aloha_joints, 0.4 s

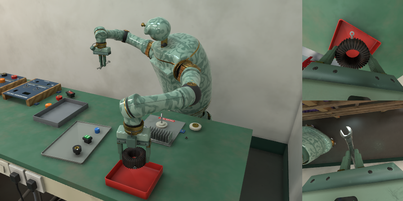R joints 136 73 -92 117 -123 130 -52, 500 -353 131, 0 0 -100, 77 -63 0, 13. L joints 129 66 -96 52 -131 122 3, 592 609 94, 0 -2 -100, -86 51 -1, 87. Torso joints 73. Base. Camera 806 1307 694, -33 -83 -45, -93 37 0
[2.247, 1.145, -1.675, 0.901, -2.284, 2.136, 0.047, 0.79, 2.372, 1.273, -1.606, 2.039, -2.149, 2.262, -0.909, 0.12, 0.073, 0.000, 0.000, 0.000]

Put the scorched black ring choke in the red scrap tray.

[2.250, 1.106, -1.684, 0.785, -2.287, 2.125, -0.025, 0.70, 2.372, 1.274, -1.607, 2.039, -2.148, 2.263, -0.910, 0.00, 0.073, 0.000, 0.000, 0.000]
